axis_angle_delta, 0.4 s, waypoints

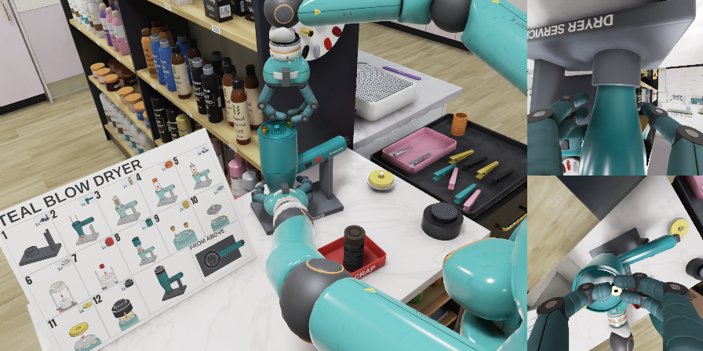R 556 -339 249, 1 0 -100, -91 -41 -1, 5, tips 0 -12 130, 12 6 128, -12 14 131. L 571 -312 85, 50 -80 -34, 85 53 1, 74, tips 0 46 145, 12 -45 147, -12 -45 147. Base. Camera 197 410 735, 40 -69 -60, -89 -45 -8

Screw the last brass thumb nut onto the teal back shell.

right position: -0.5 0.0 -0.2; rotation: 0.01 0.00 -1.00 55.6; gripper: 0.0; thumb: 0.0 0.5 -0.3; index: 0.0 0.0 0.0; middle: 0.0 -0.8 -0.3
left position: 0.0 0.0 0.0; rotation: 0.14 0.94 -0.30 0.1; gripper: 7.5; thumb: 0.0 0.0 0.0; index: 0.0 0.0 0.0; middle: 0.0 0.0 0.0
base: 0.0 0.0 0.0
